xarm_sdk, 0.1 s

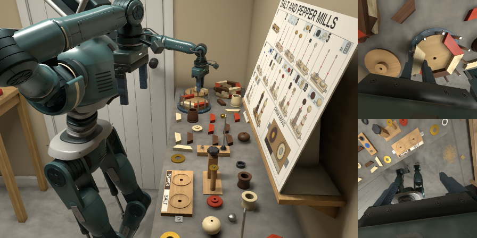R 300 -184 366, 0 0 -100, 0 -100 0, 110. L 293 599 90, 1 0 -100, -26 -97 -1, 23. Base. Camera 646 -853 662, -28 85 -45, 95 31 0
right.set_servo_cartesian([300.1, -184.5, 366.5, -180.0, 0.0, 0.0])
right.set_gripper_position(850)
left.set_servo_cartesian([293.5, 598.8, 89.7, -179.7, -0.3, -15.1])
left.set_gripper_position(176)
base.move(0.0, 0.0, 0.0)

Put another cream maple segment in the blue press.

right.set_servo_cartesian([300.4, -184.4, 366.4, -180.0, 0.0, 0.0])
left.set_servo_cartesian([294.3, 597.3, 68.5, -180.1, 0.1, -15.1])
left.set_gripper_position(0)
base.move(0.1, -0.2, 0.0)
